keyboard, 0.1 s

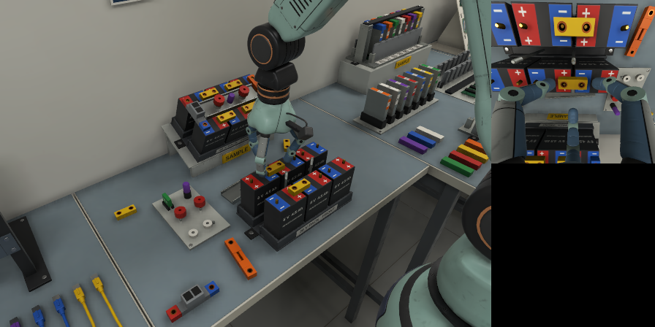R 46 457 595, -1 100 3, -99 -1 -16, 63, tips 0 -39 146, 36 21 146, -33 19 146. Base. Camera 584, -1 62 79, 100 1 0

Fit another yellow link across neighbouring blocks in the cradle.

> a12 r9 s1 x1 middle -1 1 1
